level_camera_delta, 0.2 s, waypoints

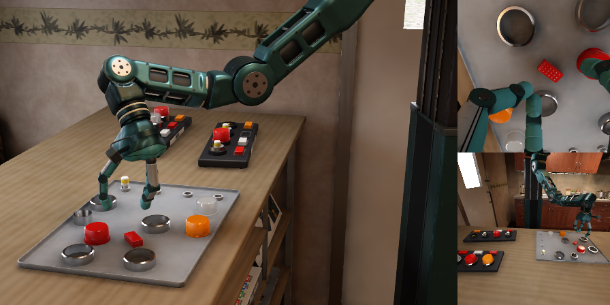R -170 460 1105, 0 100 0, -62 0 78, 41, tips 0 -10 152, 57 33 152, -9 5 152. Base. Camera 1405, 0 31 95, 100 1 0

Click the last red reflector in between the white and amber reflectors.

R498501501500503500500t500500500i500500500m500500500 B500500500
